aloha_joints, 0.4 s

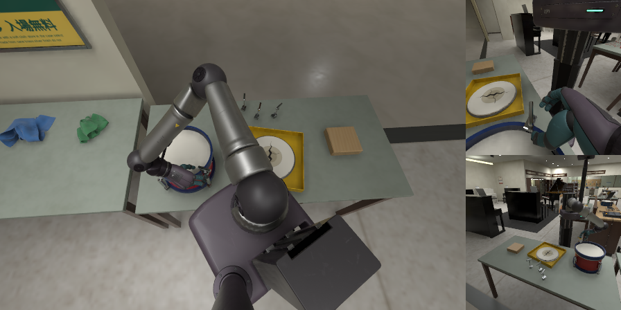R joints 11 86 56 101 114 -97 80, 333 72 231, 16 -55 -82, -96 -27 -1, 50, tips 15 14 125, 24 79 126, 6 80 126, -10 40 66, -21 39 60. Torso joints 871. Base. Head -33 63. Camera -4 121 1016, 37 -24 -89, -54 -84 0
[0.190, 1.506, 0.984, 1.761, 1.994, -1.701, 1.388, 0.52, 0.015, 0.014, 0.125, 0.024, 0.079, 0.126, 0.006, 0.080, 0.126, -0.010, 0.040, 0.066, -0.021, 0.039, 0.060, 0.871, 0.000, 0.000, 0.000, -0.572, 1.107]

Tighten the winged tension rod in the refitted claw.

[0.393, 1.425, 1.099, 1.941, 1.952, -1.688, 0.978, 0.52, 0.015, 0.014, 0.125, 0.023, 0.080, 0.126, 0.006, 0.080, 0.126, -0.010, 0.040, 0.066, -0.021, 0.039, 0.060, 0.871, 0.000, 0.000, 0.000, -0.572, 1.107]
